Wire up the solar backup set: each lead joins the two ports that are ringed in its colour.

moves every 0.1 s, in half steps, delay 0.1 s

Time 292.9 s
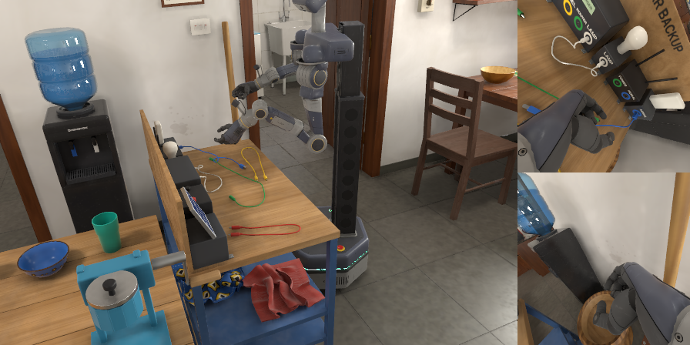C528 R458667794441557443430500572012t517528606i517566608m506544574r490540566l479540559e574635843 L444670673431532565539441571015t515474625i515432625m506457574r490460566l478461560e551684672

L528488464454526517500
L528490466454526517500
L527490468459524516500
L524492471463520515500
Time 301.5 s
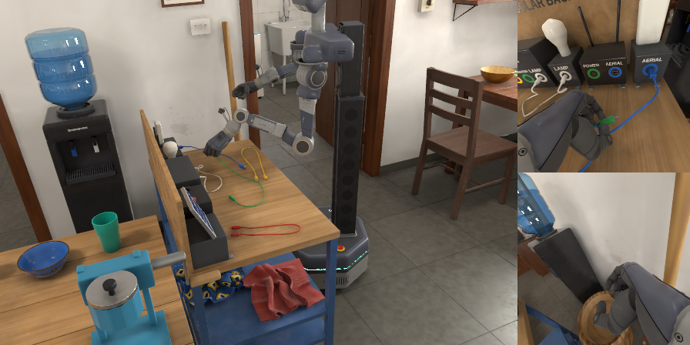C528 R458667794441557443430500572012t517528606i517566608m506544574r490540566l479540559e574635843 L432697680470590532572500570000t519463606i519442608m506456564r490459557l478459551e538683665

L498488493500488500500i504520486m500499499r500498499
L495478488500474500500
L492470483500464500500
L489466480501454498500
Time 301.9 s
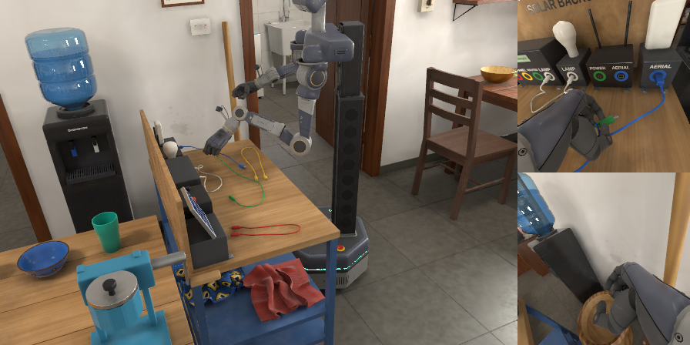C528 R458667794441557443430500572012t517528606i517566608m506544574r490540566l479540559e574635843 L431694678466590527562500578000t518463606i518442608m506455563r490457556l478458551e535682665

L487464478499448498500
L488468476499446498500
L488476476501446498500
L485484478501444498500
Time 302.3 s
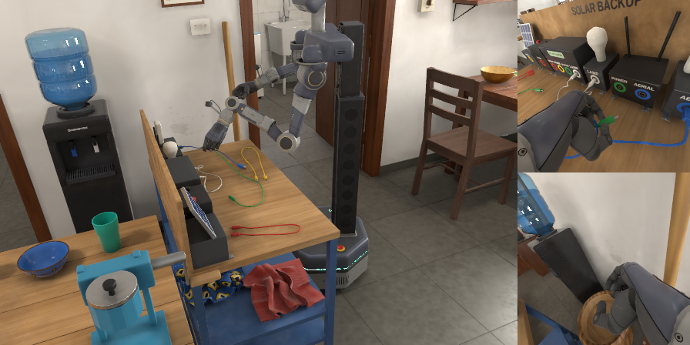C528 R458667794441557443430500572012t517528606i517566608m506544574r490540566l479540559e574635843 L428687673459591512527499596000t519463606i518442608m506455563r490457556l478458551e521679664

L485494478498444499500
L485504478498448499500
L485512478501452498500e449468512
L483516479501458498500
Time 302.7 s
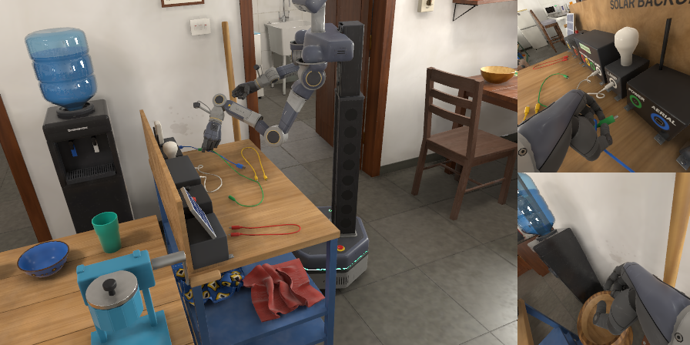C528 R458667794441557443430500572012t517528606i517566608m506544574r490540566l479540559e574635843 L424687668459591494486500599000t518463606i518442608m506455563r490457556l478458551e508673668

L477522477501464498500
L472526480500472500500
L474524483500482500500
L479522486500492500500
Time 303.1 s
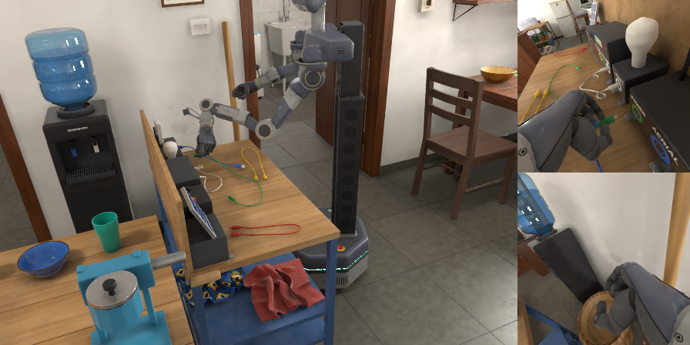C528 R458667794441557443430500572012t517528606i517566608m506544574r490540566l479540559e575635843 L419692663463591484461500592000t519463606i518442608m506455563r490457556l478458551e499666671

L487512493
hold
L502498499
hold
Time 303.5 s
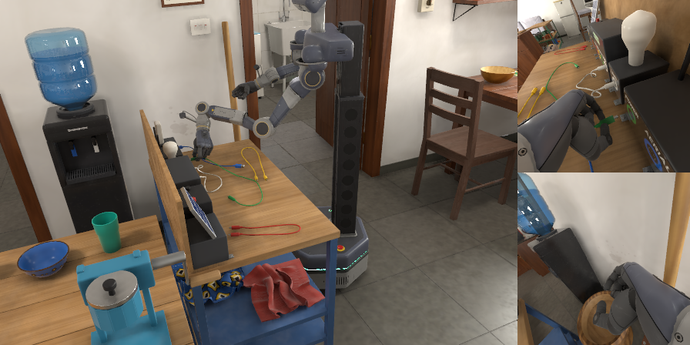C528 R458667794441557443430500572012t517528606i517566608m506544574r490540566l479540559e575635843 L416694662463591483460500591000t518463606i518442608m506455563r490457556l478458551e496664672

hold
hold
hold
hold
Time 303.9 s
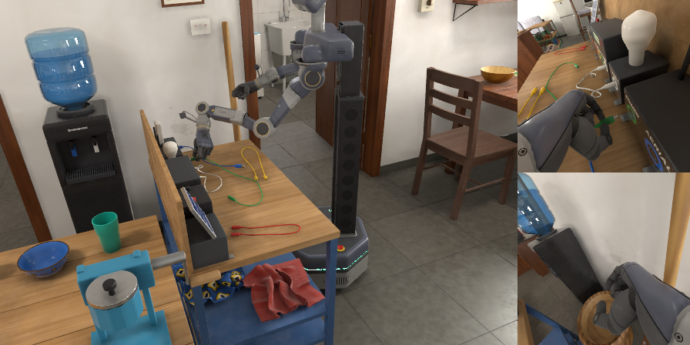C528 R458667794441557443430500572012t517528606i517566608m506544574r490540566l479540559e575635843 L416695662463591483460500592000t518463606i518442608m506455563r490457556l478458551e497664672

hold
L489502495500506500500t502477484i505521484
L476504490500510500500t502476483i505523483
L478502490502508501500
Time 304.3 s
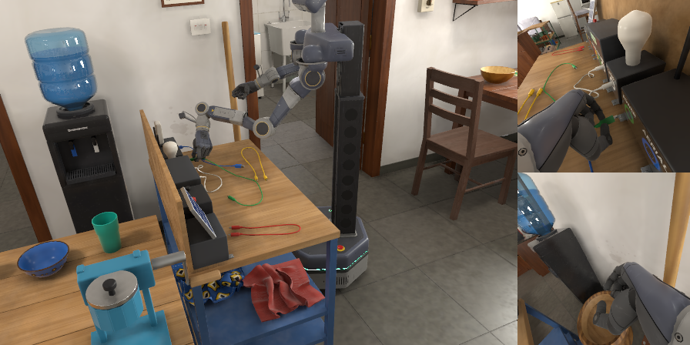C528 R458667794441557443430500572012t517528606i517566608m506544574r490540566l479540559e575635843 L414695661462591484462500593000t518463606i518442608m506455563r490457556l478458551e496664671

L486500492t503476482i506523482
L489498493
L493498496
L495500497
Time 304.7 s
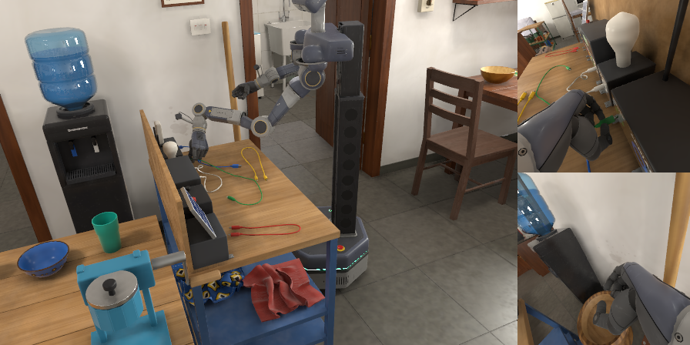C528 R458667794441557443430500572012t517528606i517566608m506544574r490540566l479540559e575635843 L411695660462591486465500594000t519463606i518442608m506455563r490457556l478458551e494662671

L497498497
L497496497
L495496497
hold
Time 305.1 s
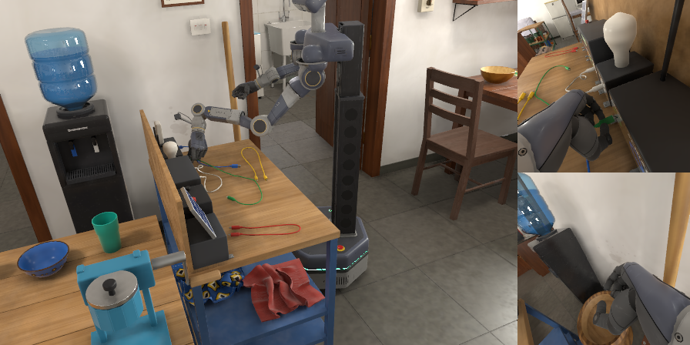C528 R458667794441557443430500572012t517528606i517566608m506544574r490540566l479540559e575635843 L410695660462592486465500594000t518463606i518442608m506455563r490457556l478458551e494661671

hold
hold
hold
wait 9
L495492495
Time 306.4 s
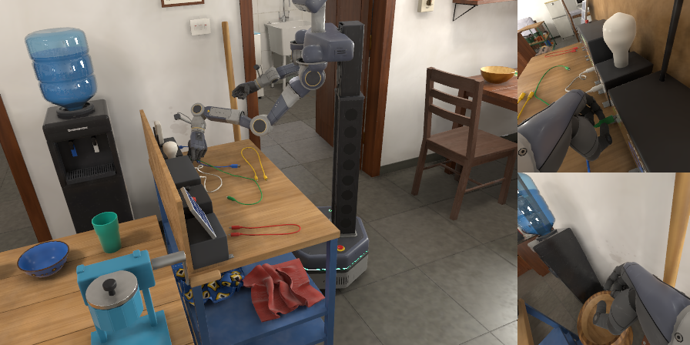C528 R458667794441557443430500572012t517528606i517566608m506544574r490540566l479540559e574635843 L410695660462592486465500594000t518463606i518442608m506455563r490457556l478458551e493661671

L491490494
L489490495
L486490496
L485490496
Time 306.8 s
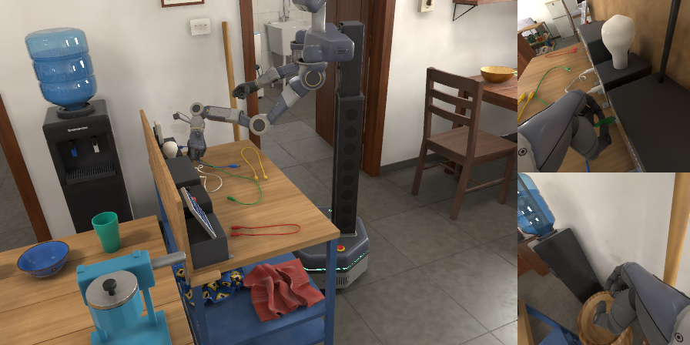C528 R458667794441557443430500572012t517528606i517566608m506544574r490540566l479540559e574635843 L409694659463592486464500593000t517463606i518442609m506455563r490457556l478458551e492660671

L483490495
L481492495
L479492494
L483492495
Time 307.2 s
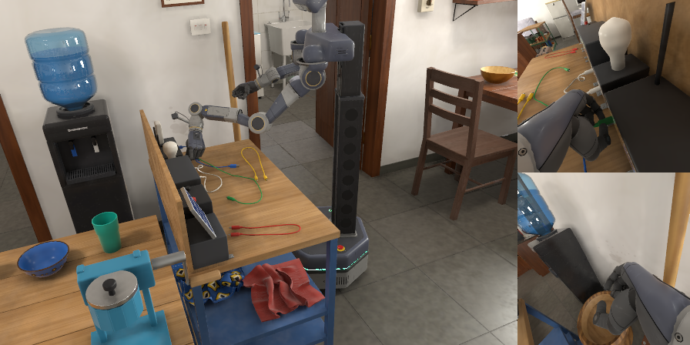C528 R458667794441557443430500572012t517528606i517566608m506544574r490540566l479540559e574635843 L407694659463592486464500593000t516462606i518441609m506455563r490457556l478458551e491658672

hold
L486492496
L492494498499502504500
L497496497497502505500
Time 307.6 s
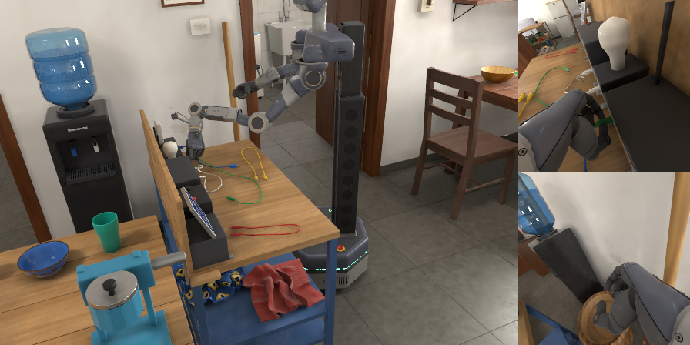C528 R458666794441557443430500572012t517528606i517566608m506544574r490540566l479540559e574635843 L407694659463592486464500593000t516462606i518441609m506455563r490457556l478458551e491658672

L502500499496502509500
L502500499496502515500
L504500499495502517500
L502498499495500513500
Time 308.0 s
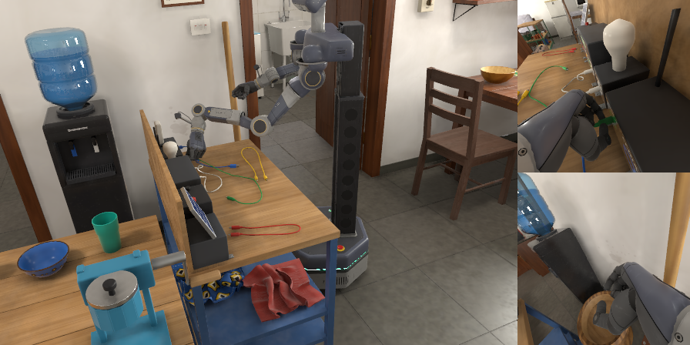C528 R458667794441557443430500572012t517528606i517566608m506544574r490540566l479540559e574635843 L407694659455588484465500594000t517462606i518441609m506455563r490457556l478458551e494661671

Lt505475482i506525481
hold
hold
Rt500499502i500501502
Rt500493509i498509510
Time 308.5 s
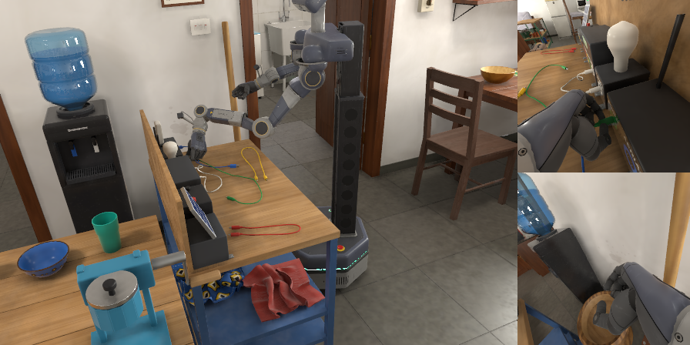C528 R458667794441557443430500572012t517528606i517566608m506544574r490540566l479540559e575635843 L407694659452586482465500593000t517462606i518441609m506455563r490457556l478458551e496663671

Rt501479517i497523517
Rt500470516i498532513
Rt498469508i500526505
Ri501516499
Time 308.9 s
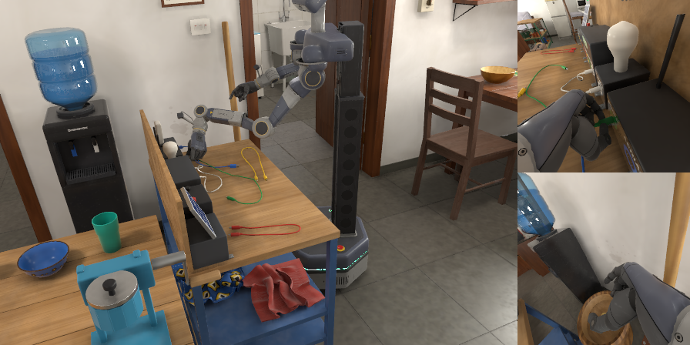C528 R458667794441557443430500572051t518503625i514595625m506544574r490540566l479540559e575635843 L407694659452586482465500593000t517462606i518441609m506455563r490457556l478458551e496663671

Rt498490498
hold
hold
R502500499t500506501i500498501 L502498499
R502502499t500514501i500490501 Lt504480486i505520485m500501502r500501501l500501501
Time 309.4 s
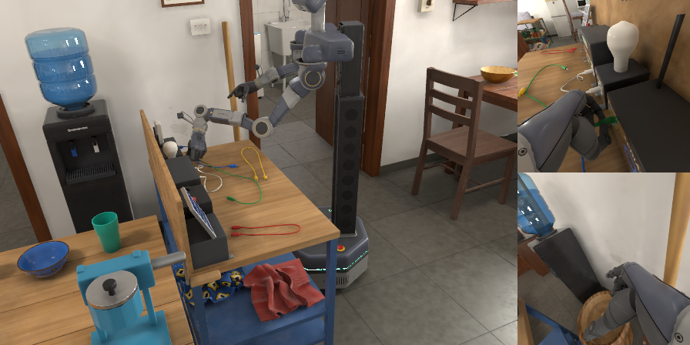C528 R458667794441557443430500572071t515488623i515605624m506544574r490540566l479540559e575635843 L407694659452586482465500593000t517462606i518441609m506455563r490457556l478458551e496663671

Rt500515501i500489502 L505498497t502493495i502507494m500502507r500502504l501502503
R502502499501500498500t500512500i500488501 Lt501507500i500495498m500501507r500501506l501502507
R502502499t500512500i500488500 L507498498t500510502i499492499m500502508r500502508l501501504
R501502498502500501500t500513500i500489500 L506494500t500511502i499491500m500500506
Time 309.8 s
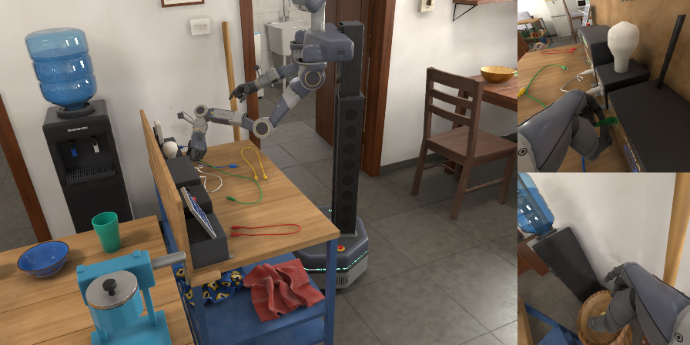C528 R458667794442558443430500572048t515505625i515592626m506544574r490540566l479540559e574635843 L408694659452586482465500594002t518465606i519440607m506457569r490459561l479460556e496663671

R501502498502500501500t500513500i500490500 L508482502t500506500i499495500l500500502
R502502499t500511500i500489500 L511464505t500501499i500499500r500500502
R502504499501500498500t500509500i500489500 L529448510500502500500
Rt500507500i500488500 L548440513501506502500l500500501
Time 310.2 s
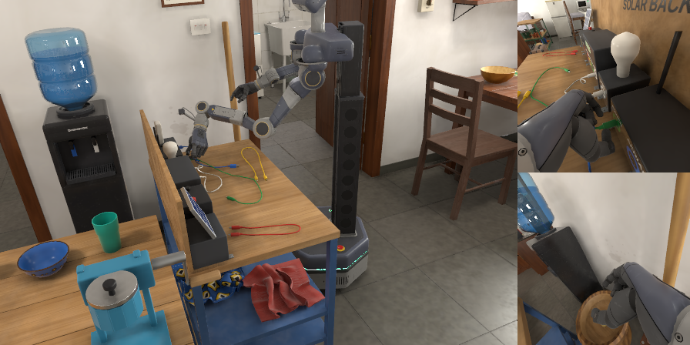C528 R458668794442559444430500572026t515520625i515578626m506544574r490540566l479540559e574636843 L410689660451586482465500594013t518473607i517433607m506457574r490460566l478460558e496664670

R502502499t500509498i501489498m500500499r500500499 L566448509502520507500l500500501
R502502499502500501500t500501500i500496500m500499500r500500499 L574460503503532511500e577554466
Rt500508498i501490498m500500499 L581468499504542516500
R502502499t502520494i503478493m500500497r500500498l500500498 L583470497504550518500
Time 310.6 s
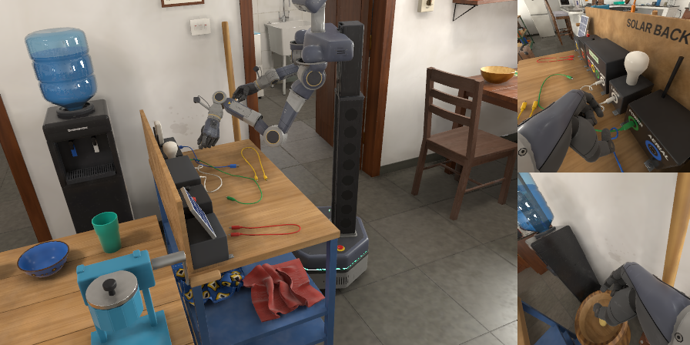C528 R458669794442559444430500571013t515527624i516567625m506543574r490540565l479540559e574636843 L424678662444582493483496598012t517472607i518433607m506457574r490460566l478460559e507672666

R501502498501500498500t500504499i500495499m500501500r500500501l500499500 L582470497505552520500
R501502498t499492502i498509502m500500501r500500501 L576472493505552522500
R502502499 L569476491505552522500
R502502501502500501500l500500501 L559480489505552520500
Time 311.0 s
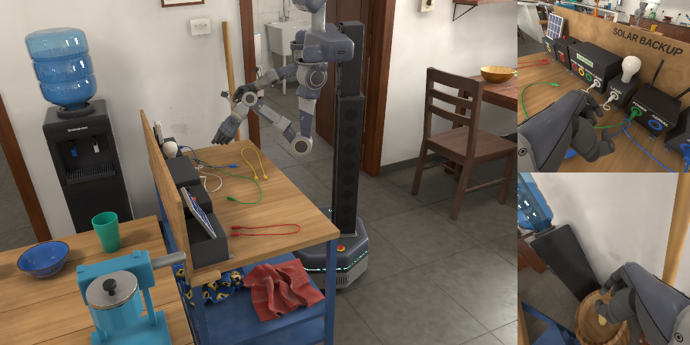C528 R458670794443560444430500571007t515531623i516563624m506544574r490540566l479539559e573636843 L441672662435573521523493597012t517472607i518433607m506457574r490460566l478460559e536683665

R500502500 L547484486503550519500
R501504498501500498500 L538488483503546519500
L531490485504540516500
R502502499 L526492488503532513500
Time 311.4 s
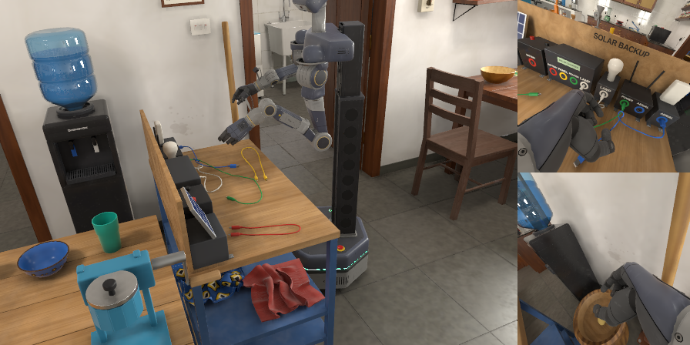C528 R458671794443561444430500571015t515525624i515567625m507544574r490540566l478539560e573637843 L451668660437563546557496582012t517472607i518433607m506457574r490460566l478460559e557683677

R502502499502500501500 L521494491501526511500
Re493494502 L516496494502522509500
R502500499 L511496497500514506500
L505498497501506502500
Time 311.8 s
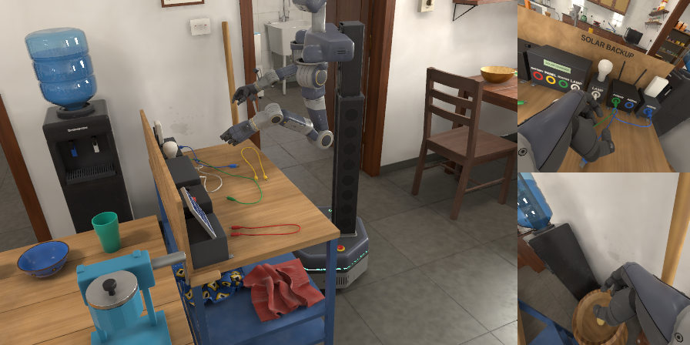C528 R458671794443561445430499571015t515525624i515567625m507544574r490540566l478539560e573636843 L455667659442558558571500571012t517472607i518433607m506457574r490460566l478460559e558683680

hold
hold
hold
B500500502
B499501509
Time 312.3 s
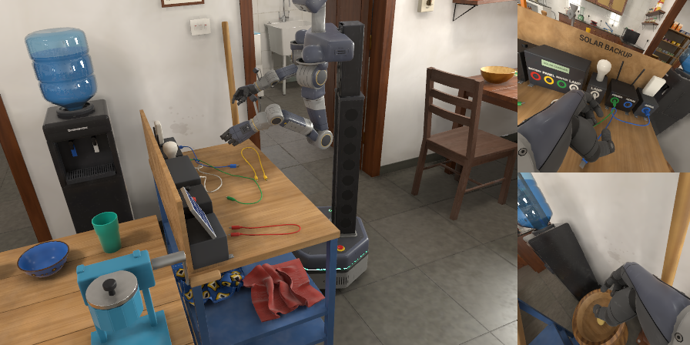C528 R458672794443561445430500571015t515525624i515567625m507544574r490540566l478539560e572636843 L455667659443557559572500569012t517472607i518433607m506457574r490460566l478460559e558683680

B498502519
B498502529
B497503538
L502500499 B496504547
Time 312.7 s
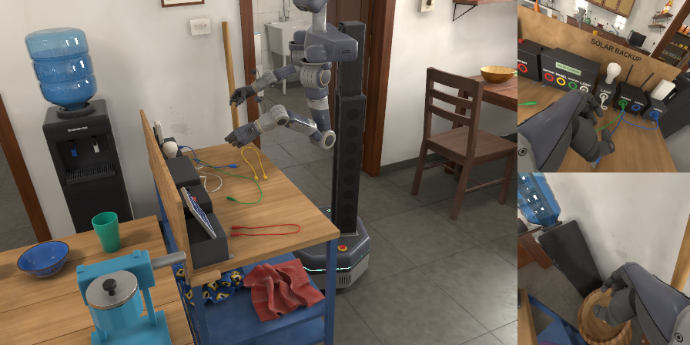C528 R454671786447561441425500566015t515525624i515567625m507544574r490540566l478539560e567636843 L460667650439557555567500574012t517472607i518433607m506457574r490460566l478460559e561683679

B495505554
B495505561
B494505567
B493505572
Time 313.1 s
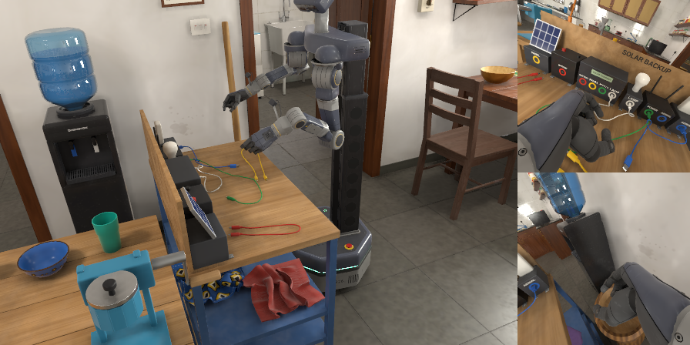C528 R447671763458561433415500552015t515525624i515567625m507544574r490540566l478539560e550636839 L477667631431557544553500585012t517472607i518433607m506457574r490460566l478460559e571683677

B493506575
B494506577
B493506578
B493506578
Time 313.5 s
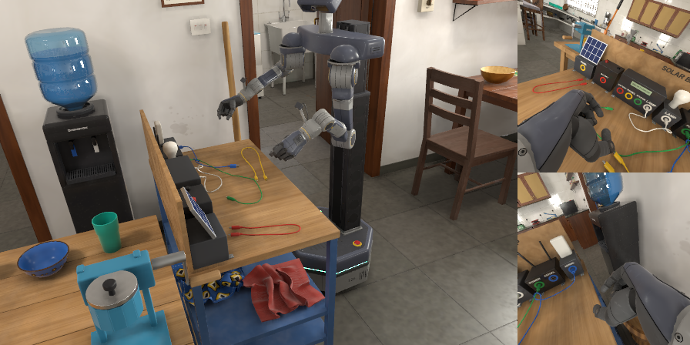C528 R445671731475561425405500531015t515525624i515567625m507544574r490540566l478539560e527636829 L505667610422557526532500595012t517472607i518433607m506457574r490460566l478460559e584683676

B493506577
B494506574
B494506570
B494505565
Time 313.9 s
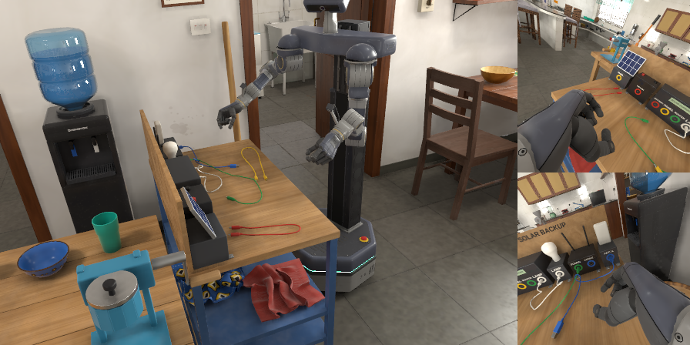C528 R450671699493561421400500508015t515525624i515567625m507544574r490540566l478539560e506636814 L536667595418557508509500600012t517472607i518433607m506457574r490460566l478460559e598683679

B495505559
B496504552
B496504543
B497503534
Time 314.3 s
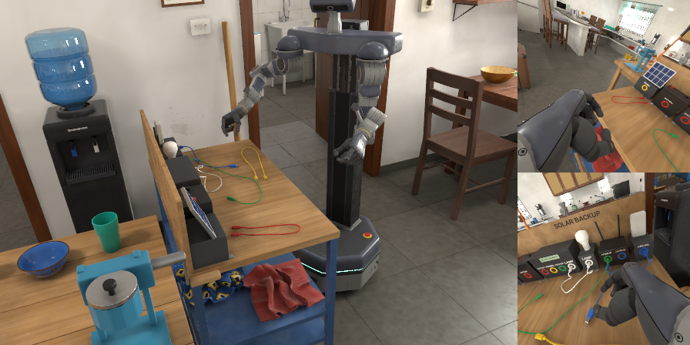C528 R458671677507561421400500491015t515525624i515567625m507544574r490540566l478539560e493636799 L562667590418557493492500600012t517472607i518433607m506457574r490460566l478460559e609683683

B498502525
B499501516
B499500507
hold
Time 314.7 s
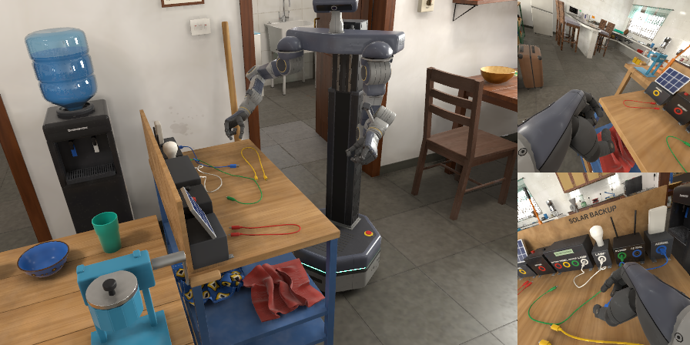C528 R463671669512561422401500484015t515525624i515567625m507544574r490540566l478539560e488636791 L572667589419557488485500599012t517472607i518433607m506457574r490460566l478460559e613683685

hold
hold
hold
R497504497500488500500
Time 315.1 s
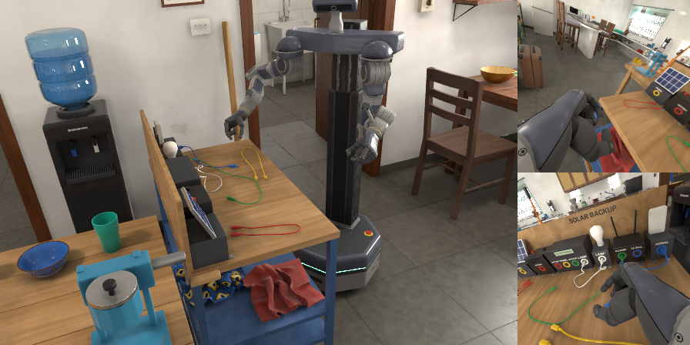C528 R463672669513561422401500484015t515525624i515567625m507544574r490540566l478539560e488636791 L571667589419557488485500599012t517472607i518433607m506457574r490460566l478460559e613683686

R489508495502476501500
R481512493501468502500
R477516492501460502500
R476518490501454502500
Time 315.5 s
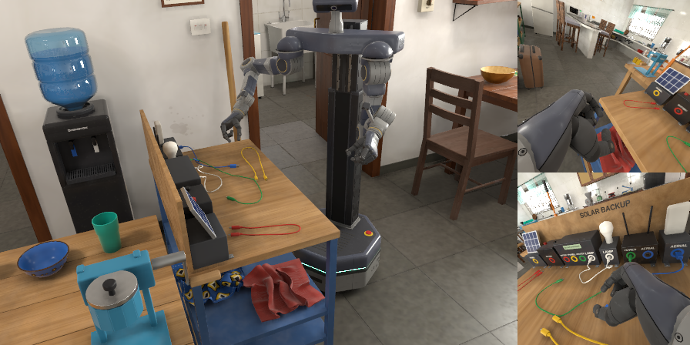C528 R460674668527562426406499465015t515525624i515567625m507544574r490540566l478539560e481625790 L572667589419557488485500599012t517472607i518433607m506457574r490460566l478460559e613683686

R473516487501450502500
R473516487501450502500
R474514487501450502500e447448412
R477516486501448502500
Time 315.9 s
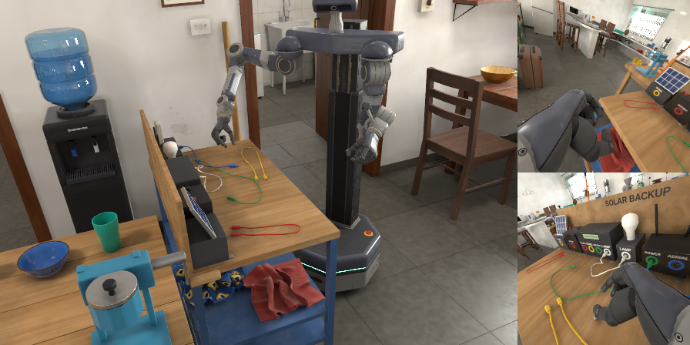C528 R454678665551564442426498433015t515525624i515567625m507544574r490540566l478539560e466604775 L571667589419557488485500599012t517472607i518433607m506457574r490460566l478460559e613683686

R477516486501448502500
R477516486501450502500e468522423
R479518486503452503500e476542434
R485520488503458503500e480554441
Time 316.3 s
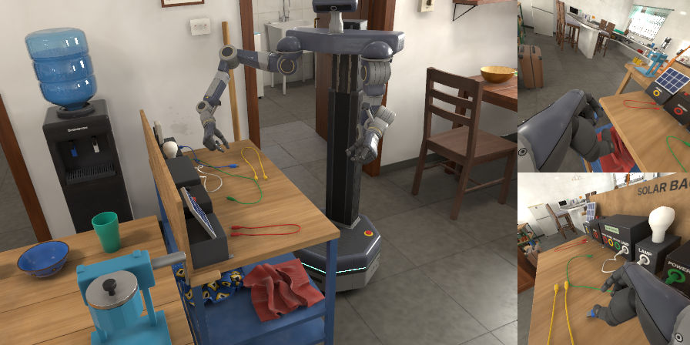C528 R449683663568566467457498410015t515525624i515567625m507544574r490540566l478539560e457602757 L571667589419557488485500599012t517472607i518433607m506457574r490460566l478460559e613683686

R488524489502464501500e488560443
R494532490502470501500e492554442
R500538492501476502500e496548445
R508536494499486502500e500542467
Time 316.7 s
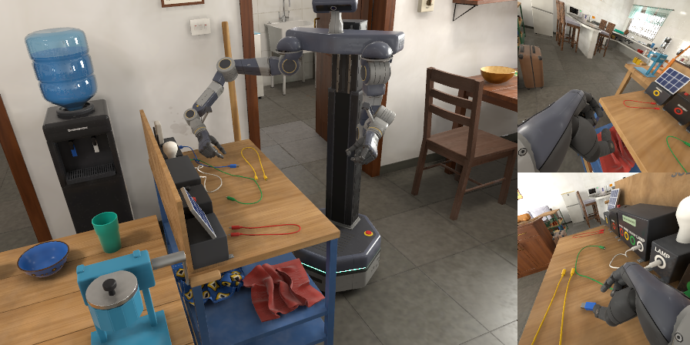C528 R447689661573567487483500402015t515525624i515567625m507544574r490540566l478539560e454614744 L571667589419557488485500599012t517472607i518433607m506457574r490460566l478460559e613683686

R511530499500494500500e504536486
R506516500e505520497
Re501506496
R502498501499500502500
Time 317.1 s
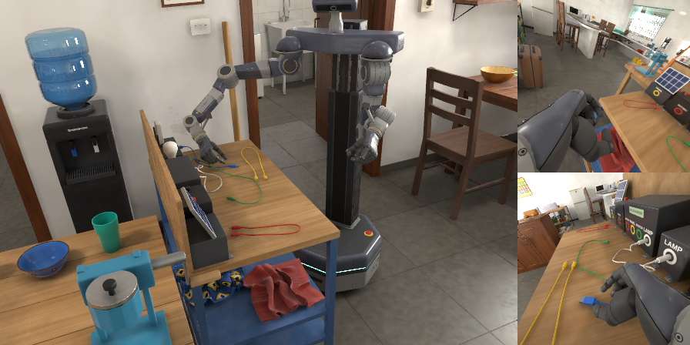C528 R448695661574567491487500401015t515525624i515567625m507544574r490540566l478539560e455621740 L571667589419557488485500599012t517472607i518433607m506457574r490460566l478460559e613683686

hold
hold
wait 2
R513502497500494500500
R524508494500488500500
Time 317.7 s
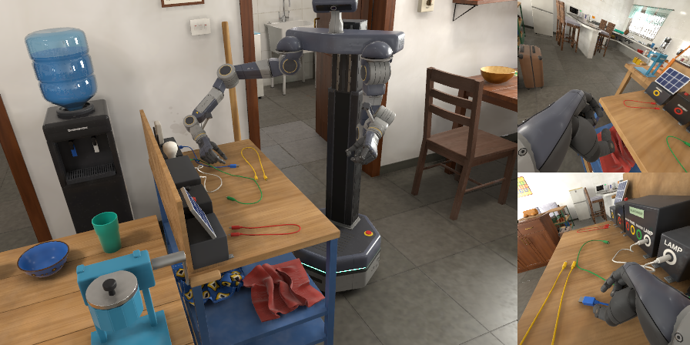C528 R448695661574567491488500401015t515525624i515567625m507544574r490540566l478539560e455621740 L571667589419557488485500599012t517472607i518433607m506457574r490460566l478460559e613683686

R524516494500488500500
R519520497500490500500
R513520499
R504518499
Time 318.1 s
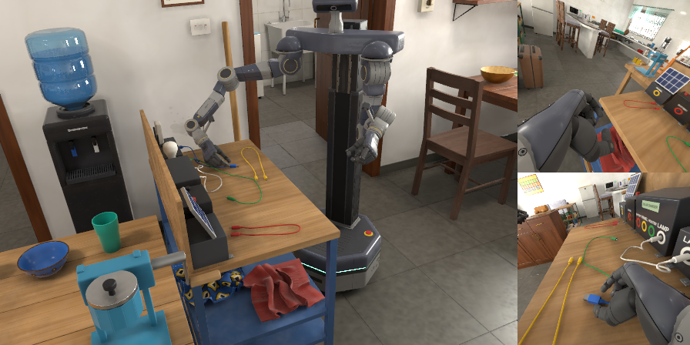C528 R453699660574567497496500400015t515525624i515567625m507544574r490540566l478539560e455624736 L572667589419557488485500599012t517472607i518433607m506457574r490460566l478460559e613683686

R502512501
R504506501
R510502501
R516500500
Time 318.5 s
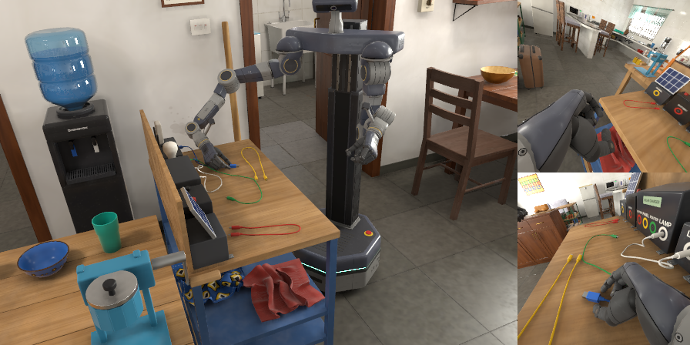C528 R453701660574567497496500400015t515525624i515567625m507544574r490540566l478539560e456626735 L571667589419557488485500599012t517472607i518433607m506457574r490460566l478460559e613683686

R518500501
R518502501t499500500
R512502501i500501500
hold
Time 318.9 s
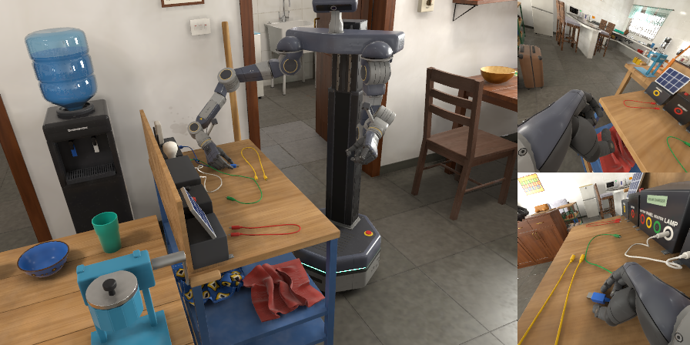C528 R456701660574567497496500400014t516526624i515567625m507544574r490540566l478539560e456625736 L572667589419557488485500599012t517472607i518433607m506457574r490460566l478460559e613683686

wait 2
R506500500t499504500i500496500
hold
Rt499505500i500496500
R504500501t499504500i500496500
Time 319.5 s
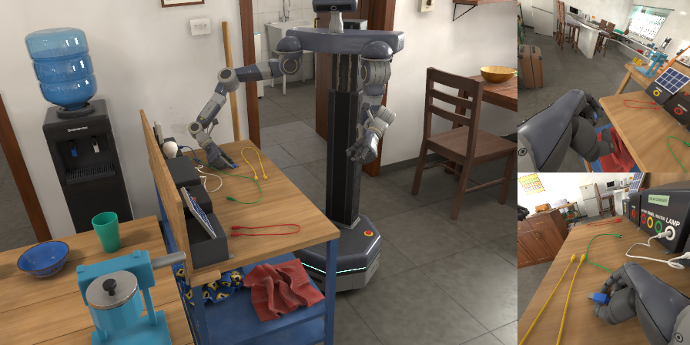C528 R457701660574567497496500400011t516528624i515565625m507544574r490540566l478539560e456625737 L572667589419557488485500599012t517472607i518433607m506457574r490460566l478460559e613683686

Rt499504500i500496500
Rt499504500i500495500
Rt499505500i501495500
R502496501t499501500i500499500
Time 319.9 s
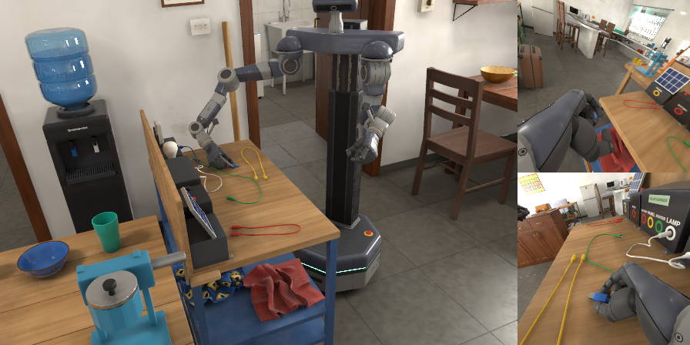C528 R457701660574567497496500400005t516532625i515561626m507544574r490540566l478539560e456625737 L572667589419557488485500599012t517472607i518433607m506457574r490460566l478460559e613683686

R502484501500502500500t499509497i501491497m500500499r500500499l500500499
R499470502500506500500t500516495i502485495m500500497r500500497l501500497
R494458507500518500500t501512496i502488496
R491456510502532499500t501509497i502491497m500500497r500500497l501501497
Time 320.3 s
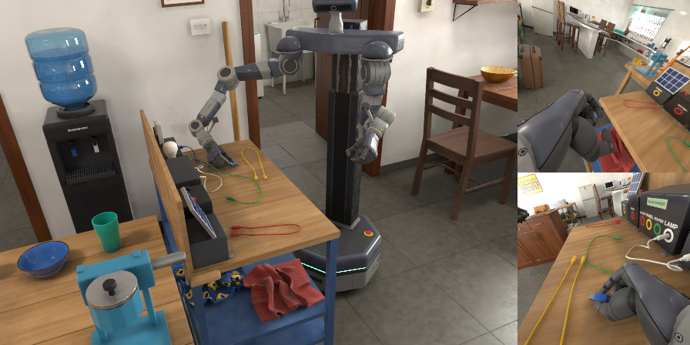C528 R457698660574567496494500400003t515534624i516560626m507544573r490540565l479539559e455622739 L571667589419557488485500599012t517472607i518433607m506457574r490460566l478460559e613683686

R488466515502542499500m500500497r500500497l501501497
R485478517502550499500i501491497m500500497
R485484519502554499500m500500497r500500497l500500498
R485488519502556499500m500500497r500500497l500500498
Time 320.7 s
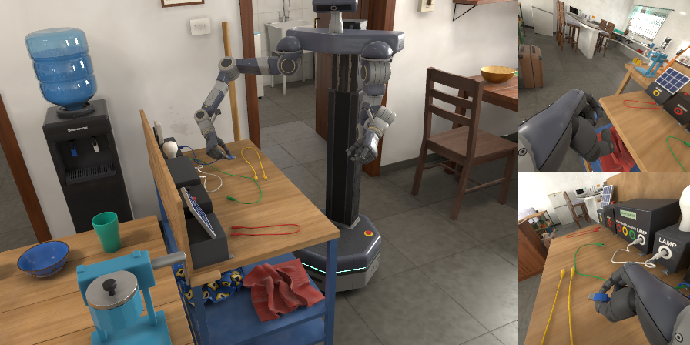C528 R453691662570567475464502407003t515533624i516560625m507544569r490540561l479540555e457615754 L572667589419557488485500599012t517472607i518433607m506457574r490460566l478460559e613683686

R485490517502556499500
R486490515502556499500m500500497r500501498l500501498
R486488515502556499500
R485488517504556499500
